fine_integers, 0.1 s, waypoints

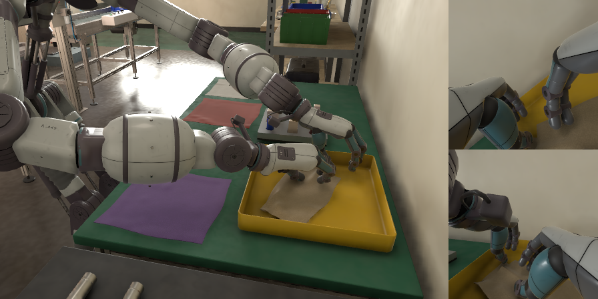R 876 -253 833, 34 54 -77, 93 -8 35, 29, tips 21 34 153, 30 83 155, 6 83 154. L 957 -186 834, 34 -1 -94, -93 14 -34, 31, tips 21 -32 153, 29 -84 154, 6 -83 154. Base. Camera 840 -1034 1303, -20 86 -47, 97 23 0
87580,-25322,83278,-19689,-20308,-9972,2890,2131,3403,15327,2999,8344,15500,605,8322,15441,95685,-18627,83377,-18735,21609,-3388,3070,2105,-3245,15310,2938,-8365,15422,590,-8346,15432,0,0,0

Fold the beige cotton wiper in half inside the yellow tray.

87367,-25258,82862,-19688,-20320,-9936,3545,1860,2703,15418,2993,8387,15454,595,8419,15428,95757,-18629,83283,-18754,21648,-3302,3191,2087,-3194,15391,2995,-8397,15406,593,-8344,15436,52,37,-6
